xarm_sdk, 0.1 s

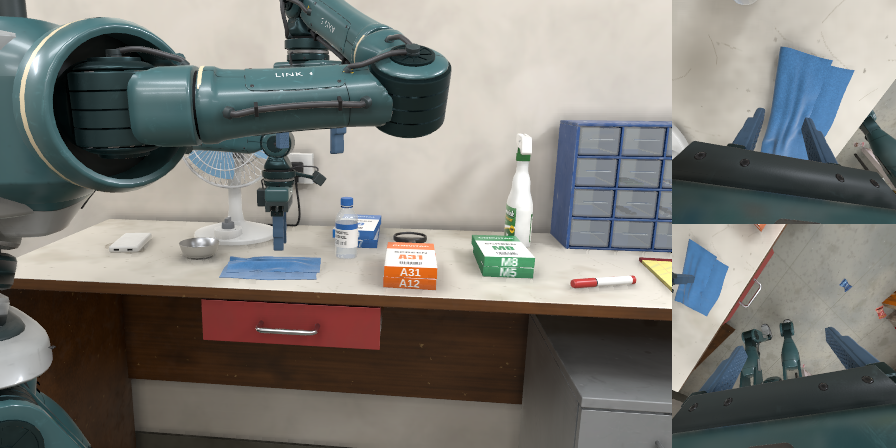R 380 -172 395, 0 0 -100, 0 -100 0, 110. L 545 90 162, 0 -1 -100, -73 -68 1, 53. Base. Camera -247 -827 469, 71 67 -22, 69 -72 1
right.set_servo_cartesian([379.7, -171.7, 394.6, 180.0, 0.0, 0.0])
right.set_gripper_position(850)
left.set_servo_cartesian([544.8, 89.5, 162.0, 179.5, -0.2, -46.8])
left.set_gripper_position(406)
base.move(0.0, 0.0, 0.0)

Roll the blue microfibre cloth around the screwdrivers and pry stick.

left.set_servo_cartesian([544.8, 89.5, 154.0, 179.5, -0.2, -46.8])
left.set_gripper_position(429)
base.move(0.1, -0.2, 0.0)
